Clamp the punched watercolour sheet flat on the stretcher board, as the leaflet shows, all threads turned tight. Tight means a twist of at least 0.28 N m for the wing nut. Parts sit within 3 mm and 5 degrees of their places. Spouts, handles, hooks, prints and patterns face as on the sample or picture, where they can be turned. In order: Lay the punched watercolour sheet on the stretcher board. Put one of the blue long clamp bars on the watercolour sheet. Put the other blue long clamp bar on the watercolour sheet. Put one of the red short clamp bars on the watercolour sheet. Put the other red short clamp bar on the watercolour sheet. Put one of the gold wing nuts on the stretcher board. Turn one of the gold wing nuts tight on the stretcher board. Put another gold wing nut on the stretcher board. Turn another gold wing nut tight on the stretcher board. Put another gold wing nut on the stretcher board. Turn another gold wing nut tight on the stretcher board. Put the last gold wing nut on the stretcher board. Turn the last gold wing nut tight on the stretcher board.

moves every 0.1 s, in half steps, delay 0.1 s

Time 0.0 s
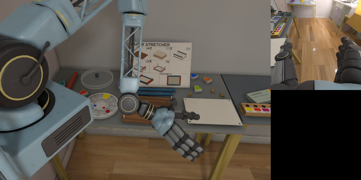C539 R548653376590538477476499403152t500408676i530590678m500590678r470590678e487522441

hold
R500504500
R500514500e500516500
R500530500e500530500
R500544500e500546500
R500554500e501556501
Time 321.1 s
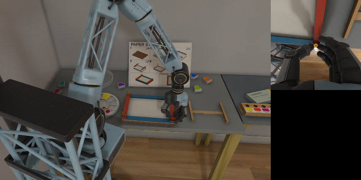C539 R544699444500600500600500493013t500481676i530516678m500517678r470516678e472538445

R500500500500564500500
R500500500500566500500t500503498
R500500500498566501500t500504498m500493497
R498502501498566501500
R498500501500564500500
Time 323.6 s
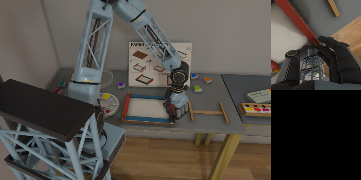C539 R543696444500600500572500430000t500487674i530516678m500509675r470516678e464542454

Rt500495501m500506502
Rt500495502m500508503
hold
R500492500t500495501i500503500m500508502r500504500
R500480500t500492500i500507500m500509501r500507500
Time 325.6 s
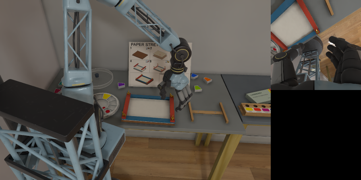C539 R539667441500600500576500435079t500448676i530550678m500550678r470550678e446528433

hold
hold
hold
hold
hold
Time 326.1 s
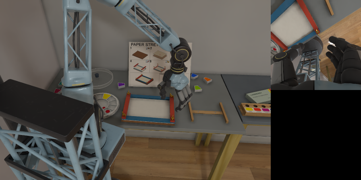C539 R539667441500600500576500435079t500448676i530550678m500550678r470550678e446528433

done
